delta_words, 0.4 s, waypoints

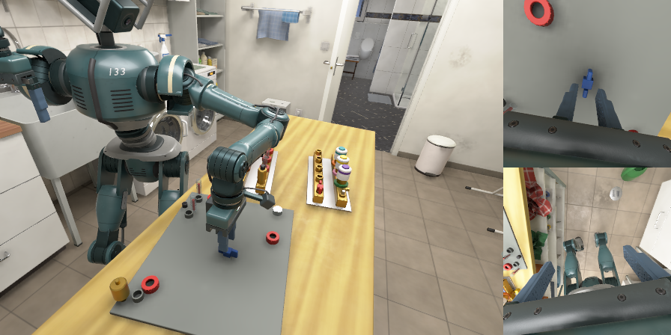R -508 231 551, 0 100 0, -100 0 5, 110. L -30 467 426, 0 100 0, -34 0 -94, 29. Base. Camera 1383, 3 52 85, 100 -6 0

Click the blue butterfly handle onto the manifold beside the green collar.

R right 0 L right 3 down 32 ccw 1 B500500500
